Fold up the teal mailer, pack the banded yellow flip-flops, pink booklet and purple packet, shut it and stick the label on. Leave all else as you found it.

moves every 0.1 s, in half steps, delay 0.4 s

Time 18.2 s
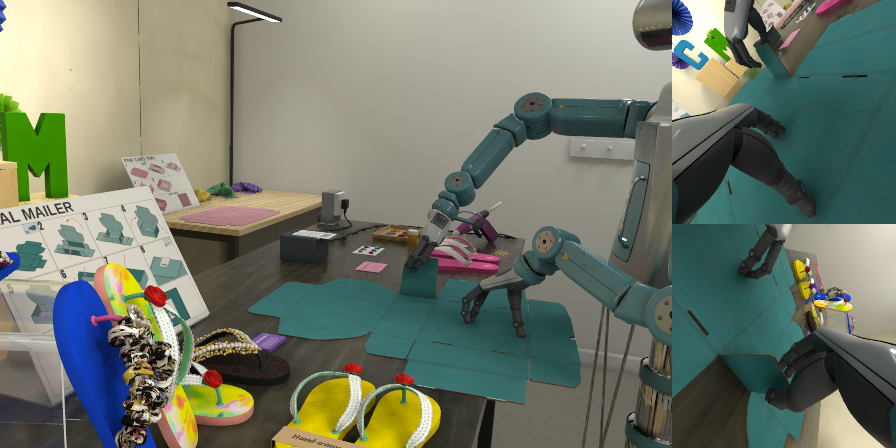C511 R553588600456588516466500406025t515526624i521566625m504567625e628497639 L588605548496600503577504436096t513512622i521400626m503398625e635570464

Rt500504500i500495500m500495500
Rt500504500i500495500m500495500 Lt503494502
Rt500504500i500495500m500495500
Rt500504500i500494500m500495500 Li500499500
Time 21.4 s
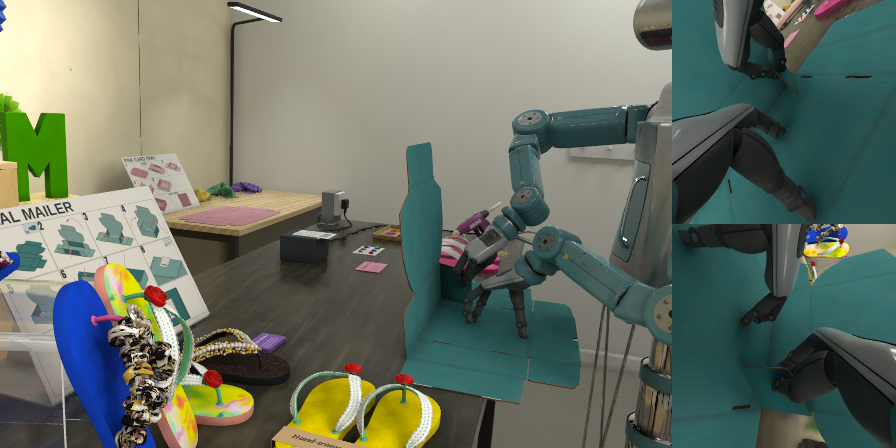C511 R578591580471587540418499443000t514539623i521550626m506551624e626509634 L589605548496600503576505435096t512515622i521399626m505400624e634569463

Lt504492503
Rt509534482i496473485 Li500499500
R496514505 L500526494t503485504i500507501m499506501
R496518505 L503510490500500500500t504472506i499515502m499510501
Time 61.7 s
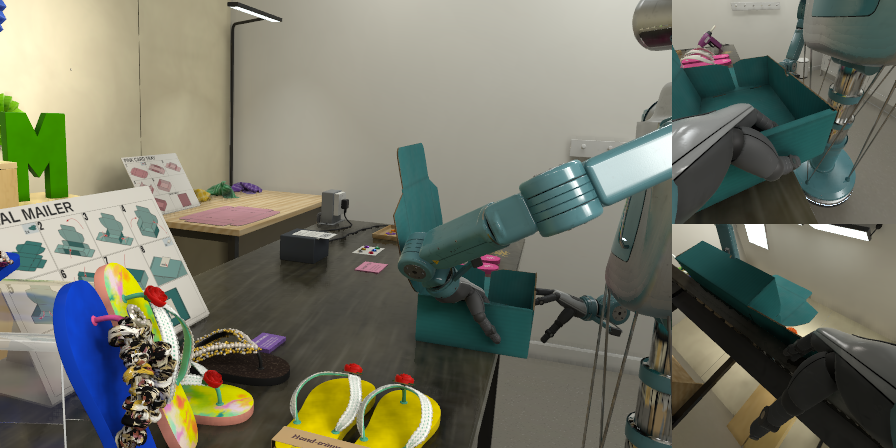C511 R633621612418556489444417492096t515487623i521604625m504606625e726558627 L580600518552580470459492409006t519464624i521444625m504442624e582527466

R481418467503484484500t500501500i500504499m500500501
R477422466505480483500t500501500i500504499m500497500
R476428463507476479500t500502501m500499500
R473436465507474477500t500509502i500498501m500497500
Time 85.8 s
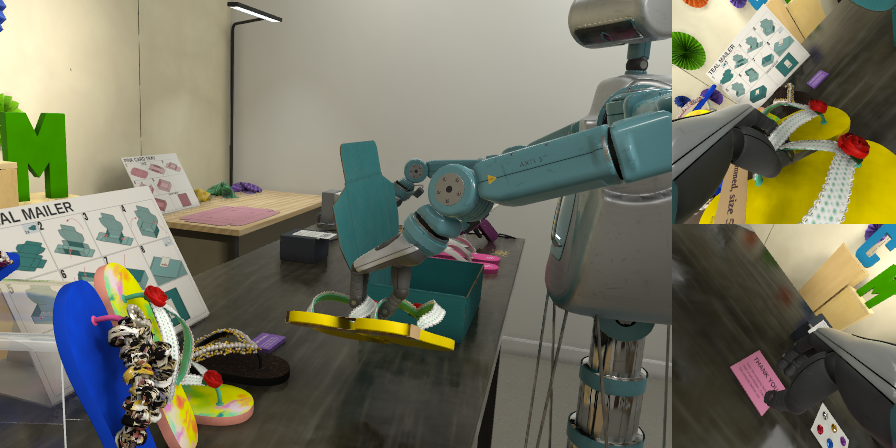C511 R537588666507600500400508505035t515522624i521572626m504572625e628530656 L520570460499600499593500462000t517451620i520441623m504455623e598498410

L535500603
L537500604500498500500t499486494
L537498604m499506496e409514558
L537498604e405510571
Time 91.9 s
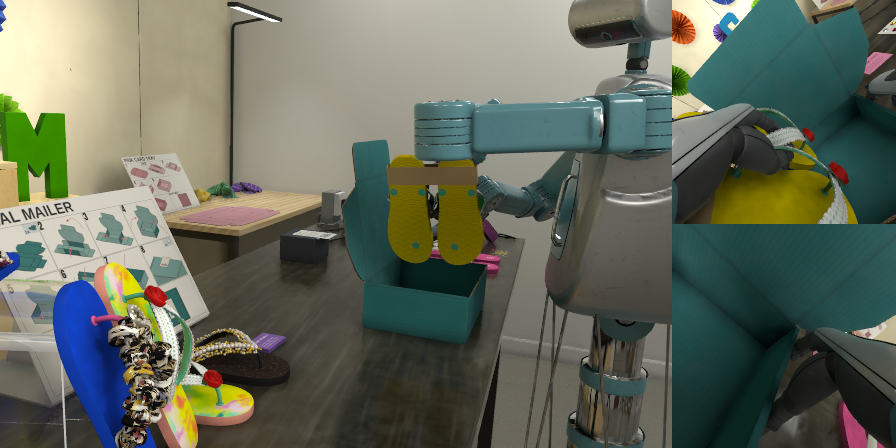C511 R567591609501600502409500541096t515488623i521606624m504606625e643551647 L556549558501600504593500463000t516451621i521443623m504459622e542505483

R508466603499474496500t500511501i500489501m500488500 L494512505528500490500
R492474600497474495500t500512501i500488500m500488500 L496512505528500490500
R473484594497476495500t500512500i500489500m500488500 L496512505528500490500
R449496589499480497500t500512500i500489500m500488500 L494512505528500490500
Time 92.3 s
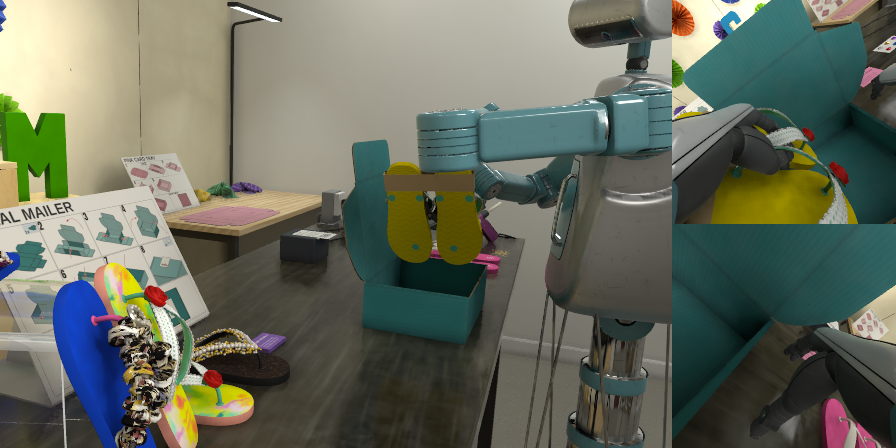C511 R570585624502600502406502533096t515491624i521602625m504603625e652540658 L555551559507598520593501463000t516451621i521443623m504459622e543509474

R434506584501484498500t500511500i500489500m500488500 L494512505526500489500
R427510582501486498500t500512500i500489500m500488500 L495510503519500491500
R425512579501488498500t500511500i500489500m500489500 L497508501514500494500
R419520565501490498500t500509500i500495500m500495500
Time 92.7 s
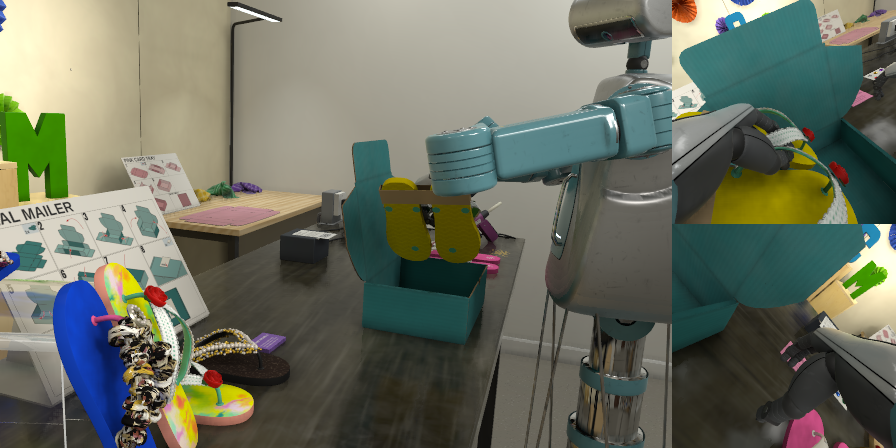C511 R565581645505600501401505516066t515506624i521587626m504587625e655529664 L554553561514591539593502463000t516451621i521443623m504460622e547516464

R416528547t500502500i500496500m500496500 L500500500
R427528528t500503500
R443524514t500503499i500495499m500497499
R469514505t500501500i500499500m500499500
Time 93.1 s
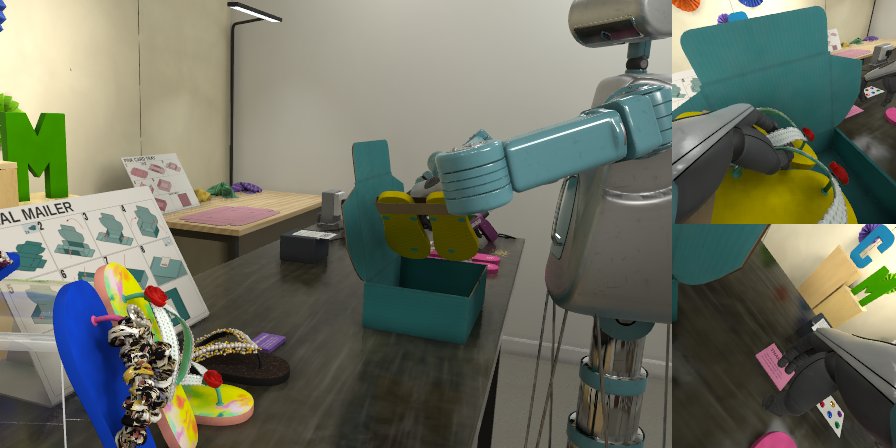C511 R549584661507600501400507507040t515519625i521574626m504574625e641531661 L554555562518585549593501463000t516451621i521443623m504460622e549520459

Rt500501500
hold
hold
R501502498500498500500
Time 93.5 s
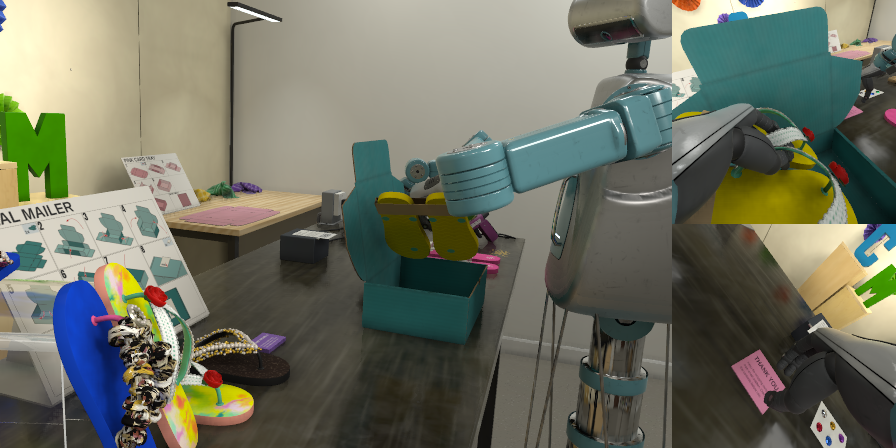C511 R536588665507600501400507506034t515522624i521571625m504572625e628532655 L554555562518585549593501463000t516451621i521443623m504460622e549520459

hold
R500500500
hold
L502502507501500503500
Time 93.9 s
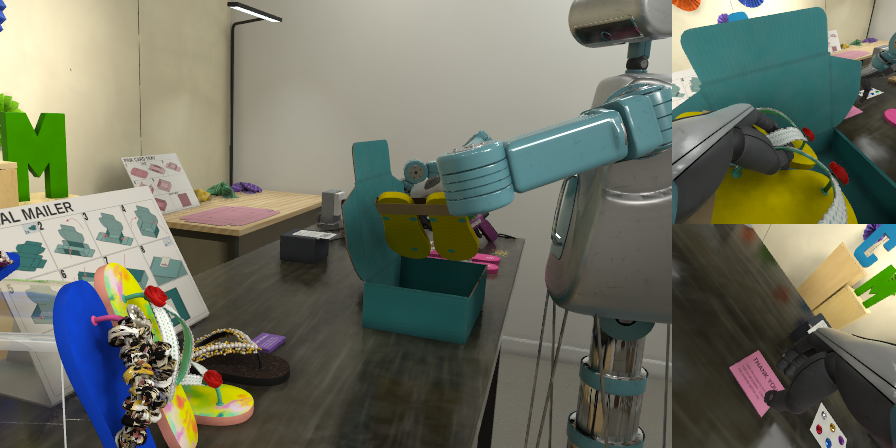C511 R537588665507600502400507506035t515522624i521572626m504572625e628532655 L554555562518585549593501463000t516451621i521443623m504460622e549520459

L508508521503502503500
L513518540505502506500e494520540
R500500500 L518526558506502508500e493530556
L518534562506502508500m501503498e500538561
L519544554505502506500e506542554
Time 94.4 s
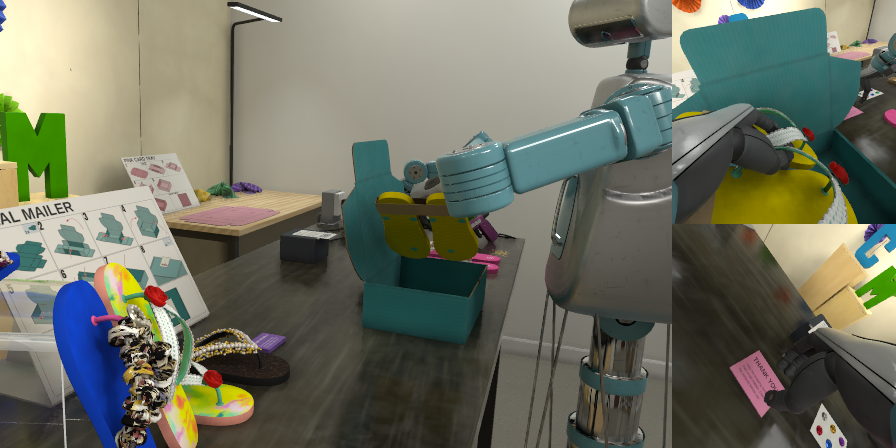C511 R536588665507600502400507505035t515522624i521572626m504572625e628532655 L555556565517585550593503463000t516451621i521443623m504460622e549521460

L518550543e510540543
L514556536e514538536
L510556528e515534526
L507558517e517532514
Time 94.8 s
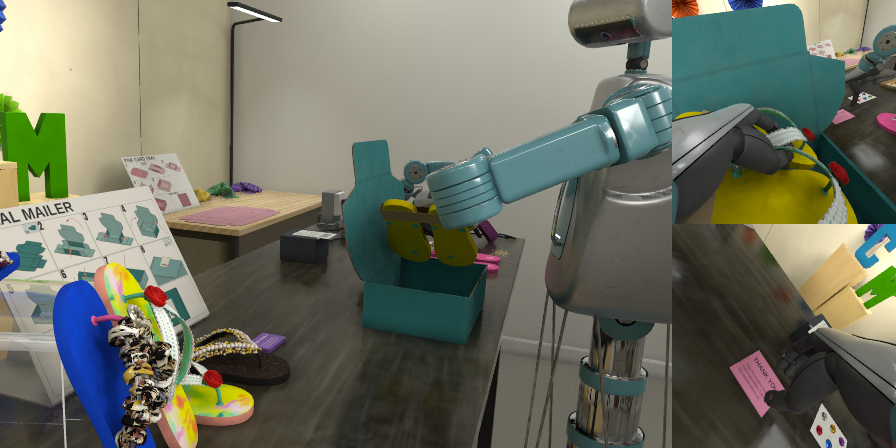C511 R536588665507600502400507505035t515522624i521572626m504572625e628532655 L558563576514584553592509462000t516451621i521443623m504460622e549528472

L505556510e517530505
L505552506e516526503
L501548496e513522493
L494538486e510514482
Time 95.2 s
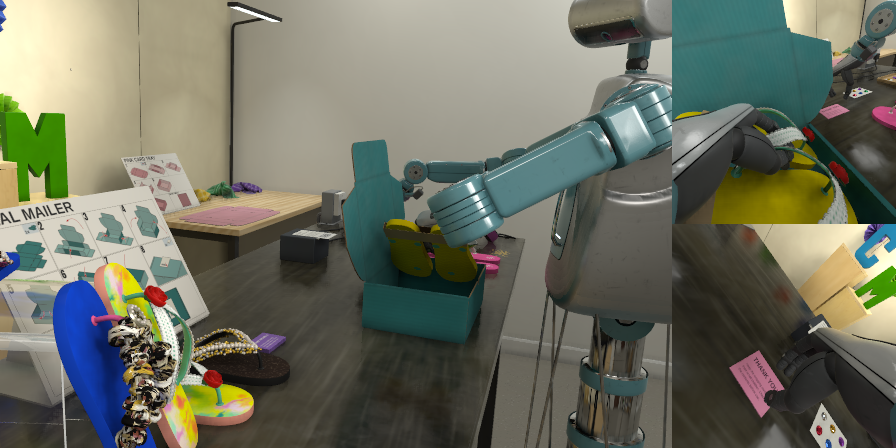C511 R536588665507600502400507505035t515522624i521572626m504572625e628532655 L561577583514584553592509462000t516451621i521443623m504460621e552536478

L490528478e508506475
L492522479e505504478
L496518484e502502486
L499512491m500501500
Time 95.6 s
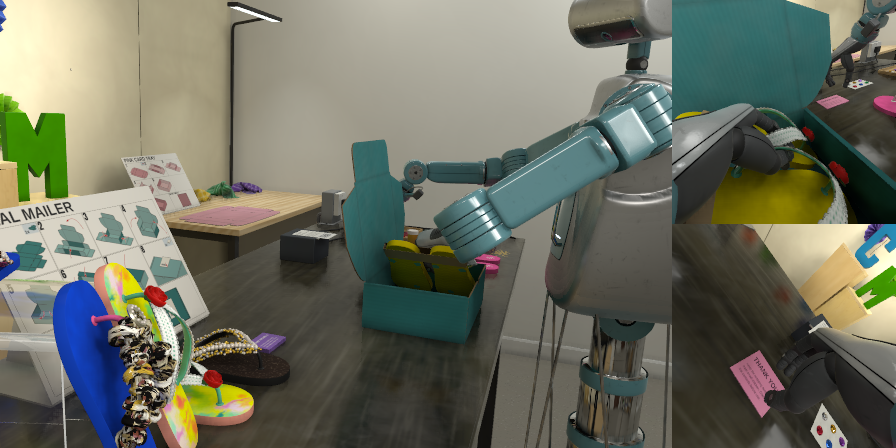C511 R537589665507600502400507505035t515522624i521572626m504572625e628532655 L561585582514584553592509462000t516451621i521443623m504460621e555541477

Li499511496
hold
hold
L498510493t501493497i500508497m500498502
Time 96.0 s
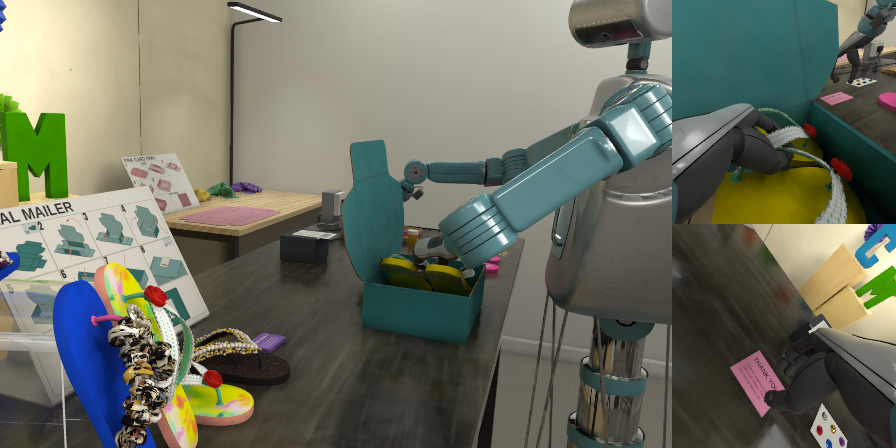C511 R536588665507600502400507505035t515522624i521572626m504572625e628532655 L559587579514583554592510462000t516451621i521443623m505461620e556541474

L495514488t501496499i500506498m500496503
L493522481t500499500i500504499
L491528476t500500501i500503499
L491534476t500501501i500502500m499495504
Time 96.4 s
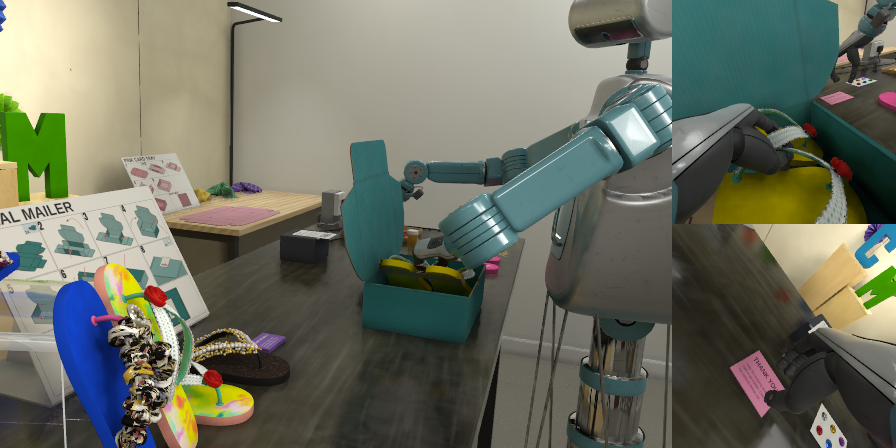C511 R537588665507600502400507505035t515522624i521572626m504572625e628532655 L559588579514583554592510462000t516451621i520442624m505461620e556541473

L489540476t500501501i501501500
L490542478t500501500i501501500m499492505
L495538482m499490507
L498534487m499489508
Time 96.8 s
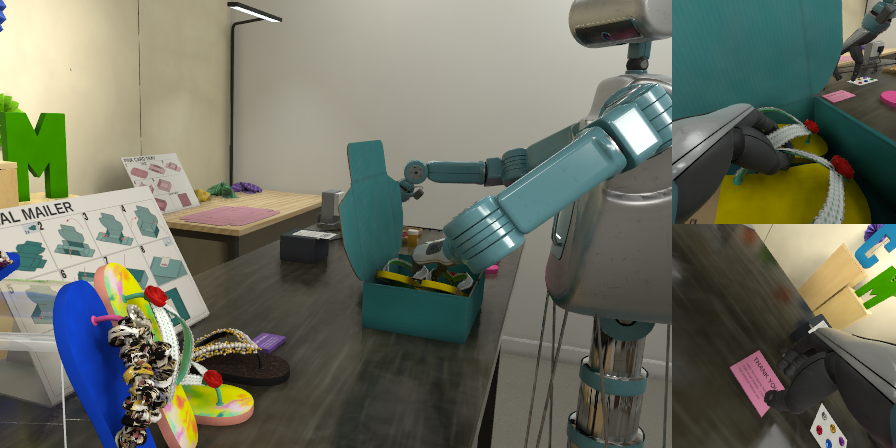C511 R537588665507600502400507505035t515522624i521572626m504572625e628532655 L558591575514582555592510462000t516454622i520441624m505462620e558542469

L499526491
Li500502499
L501512498
hold
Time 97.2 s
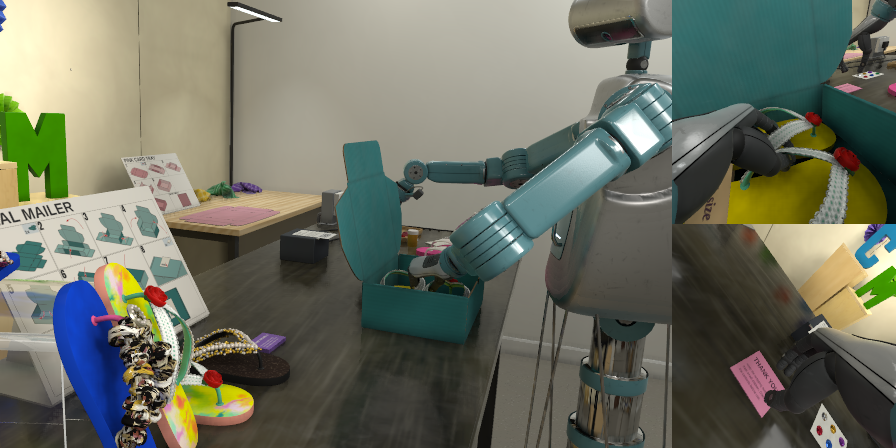C511 R537588665507600502400507505035t515522624i521572626m504572625e628532655 L556597572514582555592509463000t515456622i521440625m505464618e560544466

Lt501499500
Lm499488509
L500500500500500500500
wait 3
L500500500500500500500
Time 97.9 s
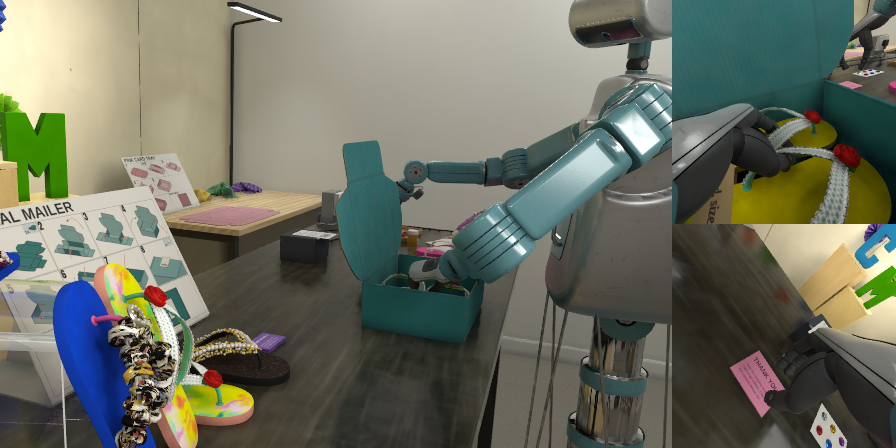C511 R537588665507600502400507505035t515522624i521572626m504572625e628532655 L556597571516581556592508462000t516456622i520440624m505464618e560544465

hold
hold
hold
L500500500500500500500t501499500
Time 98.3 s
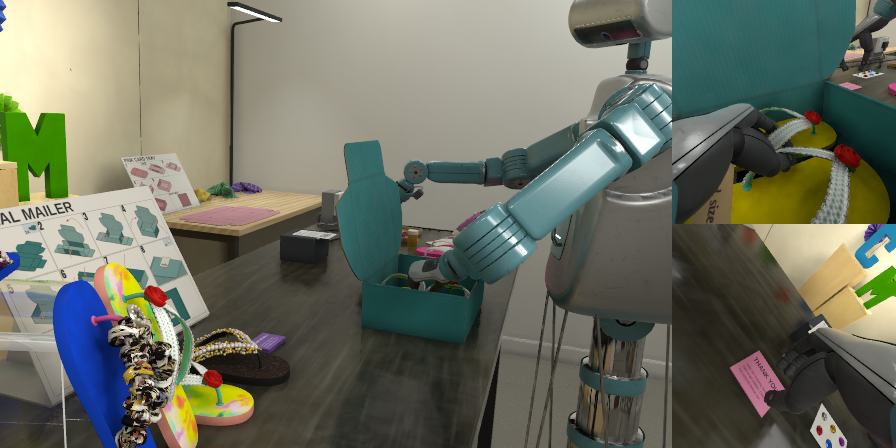C511 R537588665507600502400507505035t515522624i521572626m504572625e628532655 L557597571516581557592508462000t516456622i521440624m505464618e560544465

Lt501498499i500503499m498487509
Lt502498499m497487509
hold
Li500502500m497490507
Lt501500500i500501500m498496503
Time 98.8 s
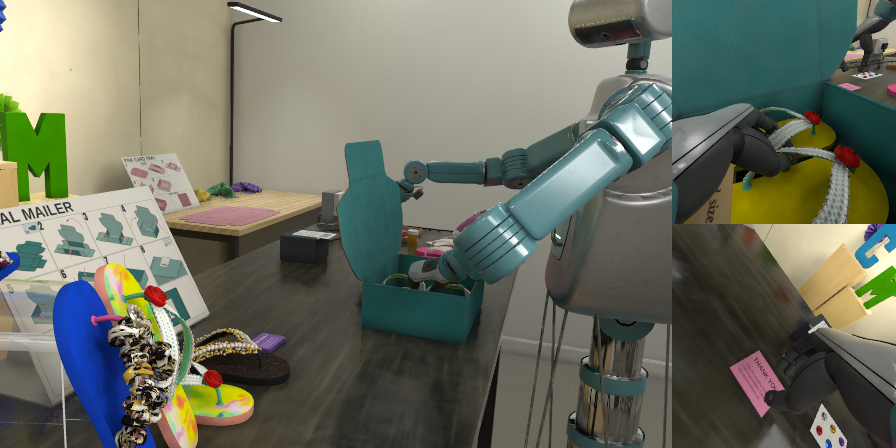C511 R536588665507600502400507505035t515522624i521572626m504572625e628532655 L557597571517580557592507462000t516456622i521441624m505464618e560544464

Lt501501500i500499500m498499500
Lt501503500i500499500m498498500
Lt501503500i500498500m498496502
Lt501503500i500497500m500495503
Lt500507501i500495500m499490504
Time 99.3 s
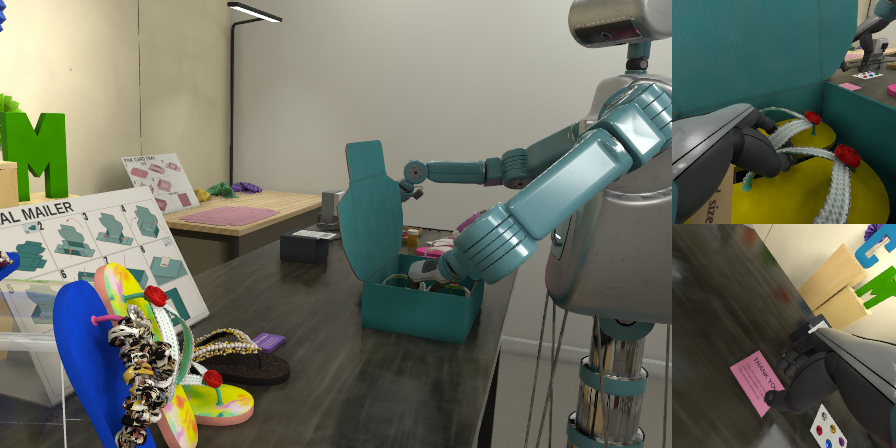C511 R536588665507600502400507505035t515522624i521572626m504572625e628532655 L557597571517581557592507462000t517456622i521440624m505464617e560544465

Lt498517502i500486501m496477507
Lt498526502i500480501m496471506
Lt498531500i500474500m498474504
Lt499524500i500479500m501478502
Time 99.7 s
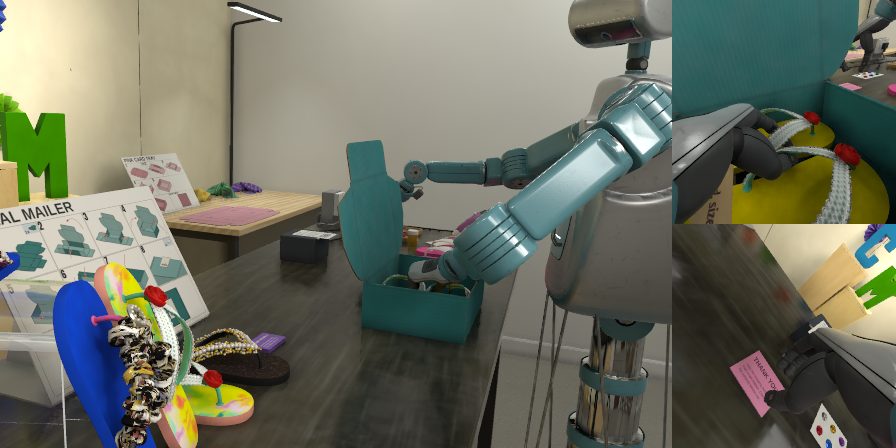C511 R536588665507600502400507505035t515522624i521572626m504572625e628532655 L556598571517581557592507463000t518460622i521437624m505460618e560544464

Lt500512500m501481501
Lt500503500i500497500m502485500
Lt499499501i500503501m502491500
Li500504500
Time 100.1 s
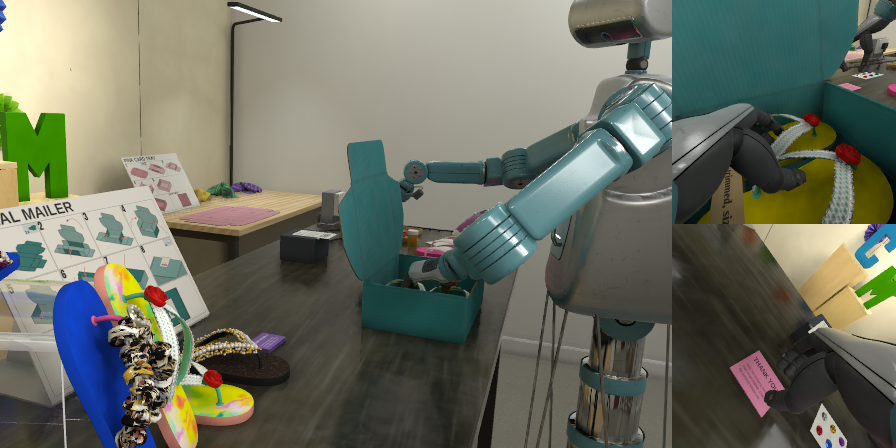C511 R536588665507600502400507505035t515522624i521572626m504572625e628532655 L557597571516581557592508463058t516492624i521409625m501428625e560544465

Lt500499500i500505500
Li500504500
hold
hold
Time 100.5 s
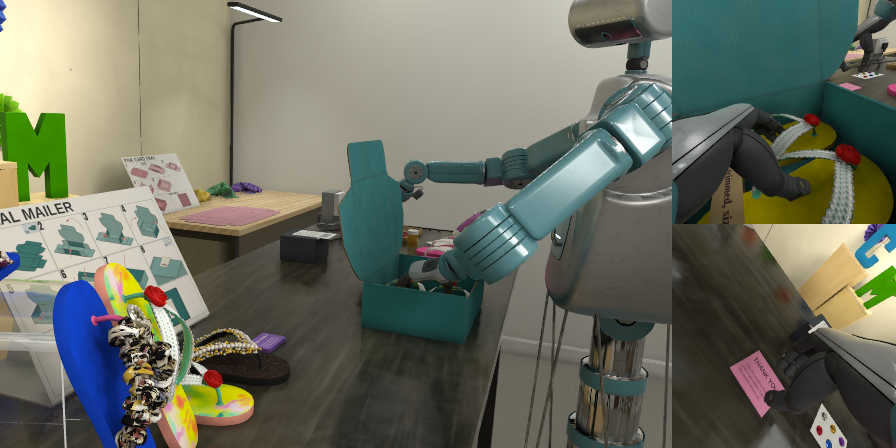C511 R536588665507600502400507505035t515522624i521572626m504572625e628532655 L557597571516581557592508462069t515495625i521408626m504413625e560544465

hold
R498522499 L499496496496500501500
R498546499497500501500 L497488491489500503500
R498564499 L494468486479498506500
R498566499498500499500 L494450479470498508500
R498550499498500499500 L496440472465498510500
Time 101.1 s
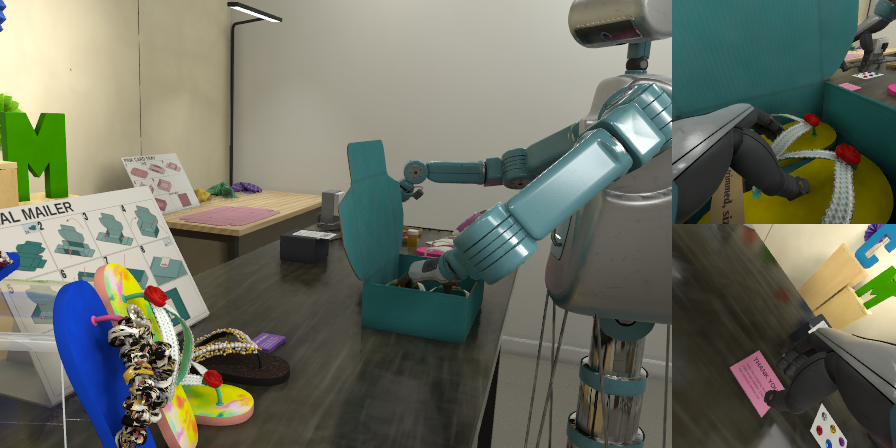C511 R536589665507600502400507505035t515522624i521572626m504572625e628533654 L557597571516581557592507463066t515494624i521412626m504413625e560543465

R500530500 L495440463464500510500e462444520
R500514500 L483440447462500509500e465436506
R505510497 L472444428462498509500e475436486
R513508493 L463452417468498509500e487440462
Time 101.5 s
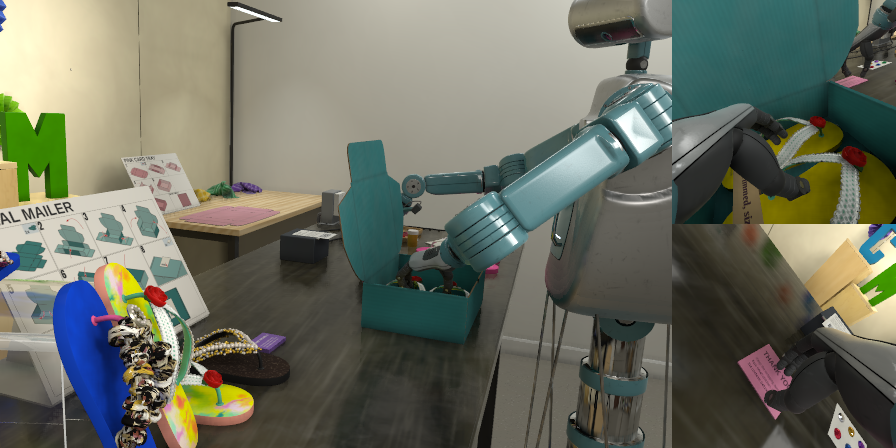C511 R536602665507600500400507505035t515522624i521572626m504572625e625537650 L555590567512590542593506463066t515494624i521412626m504413625e554536467

R526508485501498498500 L456462411473498506500t500502500i500498500m500498500e497444443
R553508470501496498500i501501500 L451478407482500505500e512454422
R578510457501494498500 L446490404489500503500m500498500e528462408
R592510447499494496500 L447498402491500501500e540468406
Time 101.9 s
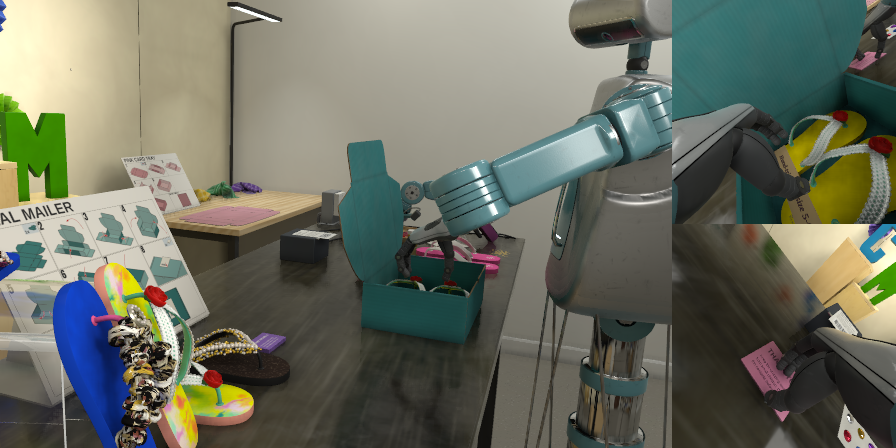C511 R536603665506600499400506505034t515522624i521571625m504572625e625538650 L551578553505598518593502462066t515494624i521412626m504413625e549523464

R597508442499492496500 L447498402494498500500e547466410
R600508441499492496500 L444500403494498500500e549464417
R599508443499492496500i500498500 L444502405493500502500
R599508443499492496500 L438504416495500503500
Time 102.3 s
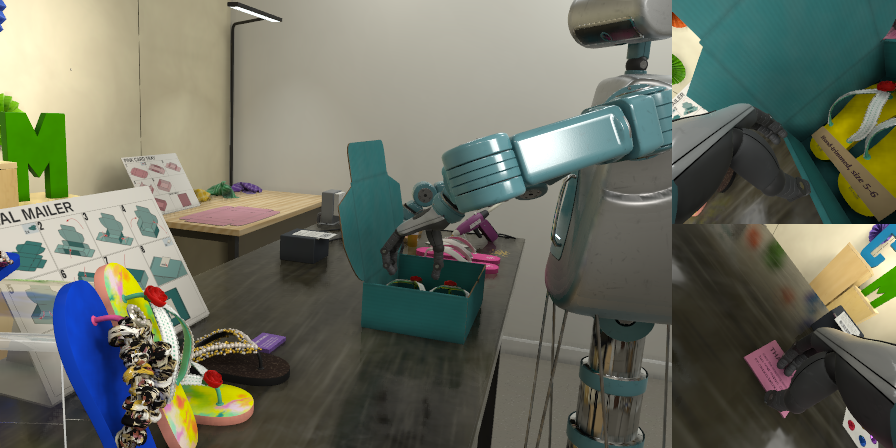C511 R547603658505600500400505502035t515522624i521573625m504572625e641539656 L540574533501600506593501463070t515495624i521410626m504411625e554515446

R600508441499492496500 L430508434496500501500
R600508441499494496500i500498500 L412514466
R597508442499494496500 L397522495
R597508442499492496500i500498500 L391524508
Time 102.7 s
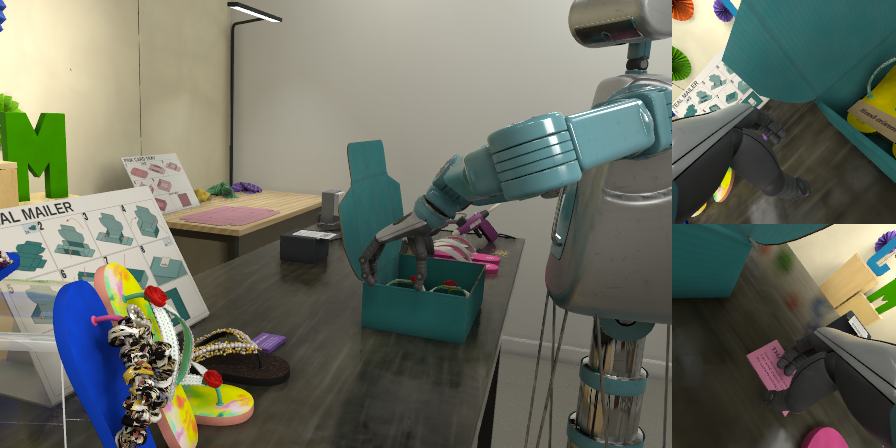C511 R566603646505600501400505497035t515522624i521573625m504572625e659537661 L528574512501600502593500463070t515495624i521410626m504411625e564508430

R599508443499492496500 L391526512e456508555
R602508441499492496500 L391524512
R599508443499492496500 L392526517
R594508445499494496500 L401532530
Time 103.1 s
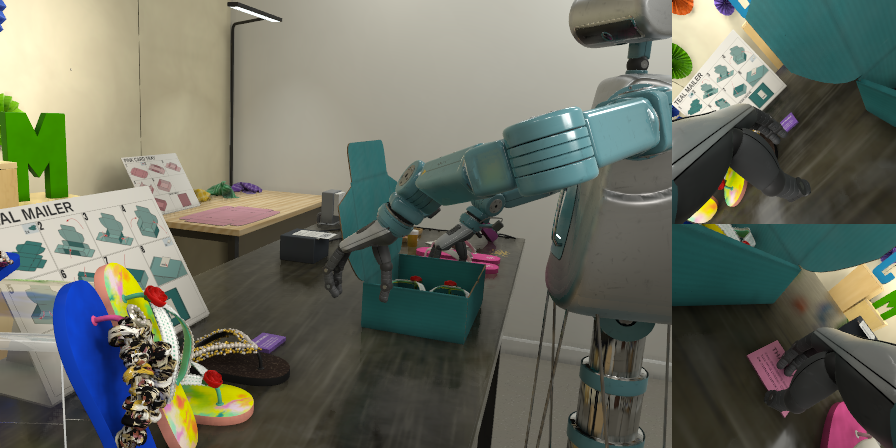C511 R586603634505600501400505493035t515522624i521572625m504572625e673531663 L509578506501600500593499463070t515496624i521410626m504411625e561509435

R589508450499494496500 L413538544
R573508460499494496500 L433534546
R556508469 L456528541
R538508478499498496500 L480516525
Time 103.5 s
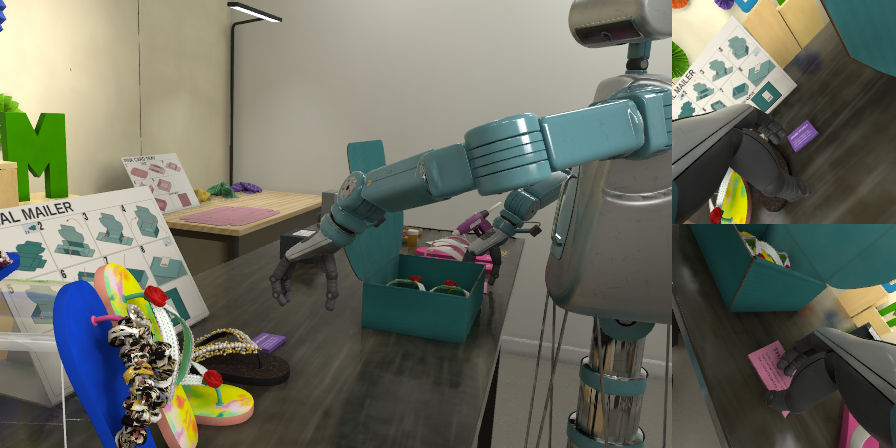C511 R606603622505600501401505487035t515522624i521572625m504572625e683523663 L486584509501600500593499463070t515496624i521410626m504411625e552512449

R525506487 L495506511
R517504493i500501501m500501500
R511500497
R506490500501500498500
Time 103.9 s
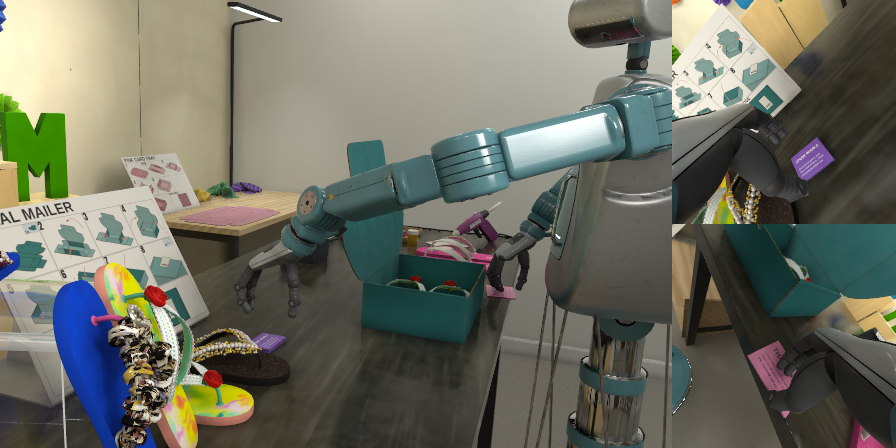C511 R619603614505600501401505484034t515522624i521570625m504571625e687520663 L473590518501600500593499463070t515496624i521410626m504411625e547517463

R504480499501502503500t500503500i500497500m500498500
R505478497503508511500t500504499i500496499m500499500
R507486498502516520500t501509498i500493498m500497499
R509492497502520526500t500501500i500499500m500501500
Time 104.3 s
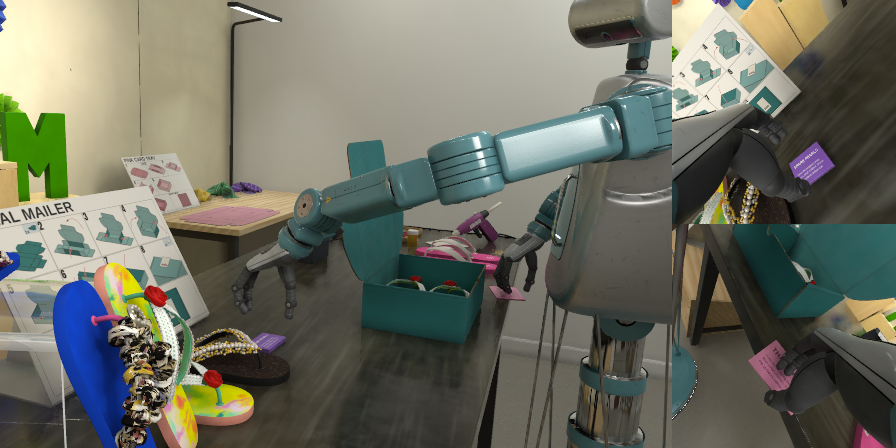C511 R621603613506600501401506484035t515522624i521571626m504572625e687518664 L473590518501600500593500463070t515496624i521410626m504411625e547517464

R511492493501520530500t500504500i500498500m500499500
R511490491501520530500t500507499i500496499m500498500e521514488
R509490492503520530500t500497500i500502500m500498500e522524482
R508492494503522530500
